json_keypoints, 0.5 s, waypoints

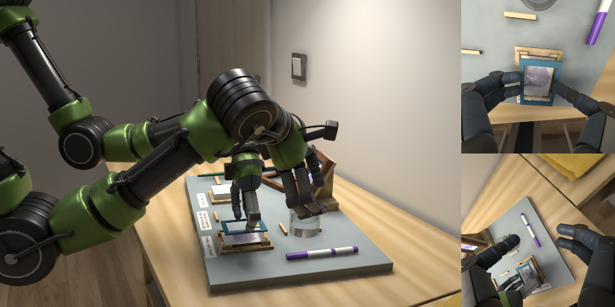R 641 -190 1021, 50 3 -87, -42 -86 -27, 54, tips 0 -36 133, 12 35 135, -12 35 135. L 552 -46 910, 0 0 -100, -1 -100 0, 45, tips 0 30 129, 12 -32 131, -12 -31 131. Base. Camera 384 -812 1310, 17 94 -30, 98 -18 -2
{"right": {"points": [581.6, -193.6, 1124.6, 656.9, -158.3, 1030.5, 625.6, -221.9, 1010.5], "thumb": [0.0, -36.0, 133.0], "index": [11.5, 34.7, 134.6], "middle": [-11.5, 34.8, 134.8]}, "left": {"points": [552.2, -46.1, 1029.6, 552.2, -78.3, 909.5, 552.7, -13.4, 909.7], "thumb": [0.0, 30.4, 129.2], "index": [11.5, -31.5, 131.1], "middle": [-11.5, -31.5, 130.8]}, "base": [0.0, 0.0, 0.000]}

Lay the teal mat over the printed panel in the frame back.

{"right": {"points": [581.6, -193.5, 1124.6, 656.9, -158.2, 1030.6, 625.6, -221.9, 1010.5], "index": [11.5, 34.9, 134.5], "middle": [-11.5, 35.5, 135.4]}, "left": {"points": [550.0, -41.1, 1005.6, 551.2, -66.7, 885.7, 551.5, -16.7, 885.5], "thumb": [0.0, 21.6, 126.2], "index": [11.5, -25.2, 129.4], "middle": [-11.5, -24.2, 128.3]}}
